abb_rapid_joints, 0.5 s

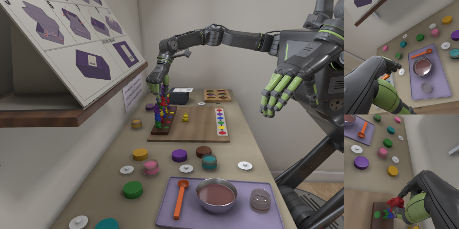R joints 104 22 -108 62 117 -50 -15, 635 -75 171, -3 0 -100, 67 74 -2, 10, tips 15 28 125, 15 61 126, 7 45 64, -10 42 58, -22 40 53. L joints 37 86 -4 118 84 -88 28, 397 400 273, 0 0 -100, -100 0 0, 96, tips 15 12 123, 21 -106 124, 4 -106 125, -13 -107 122, -28 -104 102. Torso joints 348. Base. Camera 714 834 458, -12 -92 -37, -99 15 -6
T_ROB_R: MoveAbsJ [103.5,22.4,-108.4,61.5,117.5,-49.8,-15.4], vmax, fine, tool0;
T_ROB_R: g_MoveTo 10.3;
T_ROB_R: Set_thumb [15.2,27.9,124.7];
T_ROB_R: Set_index [15.3,61.5,126.0];
T_ROB_R: Set_middle [6.8,44.9,64.3];
T_ROB_R: Set_ring [-9.7,41.9,57.7];
T_ROB_R: Set_little [-21.6,40.5,52.7];
T_ROB_L: MoveAbsJ [36.8,85.8,-4.3,118.1,84.2,-88.1,28.4], vmax, fine, tool0;
T_ROB_L: g_MoveTo 96.0;
T_ROB_L: Set_thumb [15.0,12.0,123.1];
T_ROB_L: Set_index [21.1,-105.6,124.2];
T_ROB_L: Set_middle [4.0,-106.2,125.3];
T_ROB_L: Set_ring [-12.6,-106.9,121.5];
T_ROB_L: Set_little [-28.1,-104.4,102.2];
Set_torso [348.4];
Set_base [0.0,0.0,0.0];

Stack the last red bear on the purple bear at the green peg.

T_ROB_R: MoveAbsJ [110.3,19.7,-119.3,62.4,106.9,-46.6,21.2], vmax, fine, tool0;
T_ROB_R: g_MoveTo 0.0;
T_ROB_R: Set_thumb [15.8,37.5,122.7];
T_ROB_R: Set_index [16.6,52.9,123.7];
T_ROB_R: Set_middle [6.8,44.9,64.1];
T_ROB_R: Set_ring [-9.9,41.4,58.2];
T_ROB_R: Set_little [-21.3,40.5,52.6];
T_ROB_L: MoveAbsJ [37.1,85.6,-4.4,118.1,84.1,-88.3,28.4], vmax, fine, tool0;
Set_base [-0.1,-0.1,0.0];
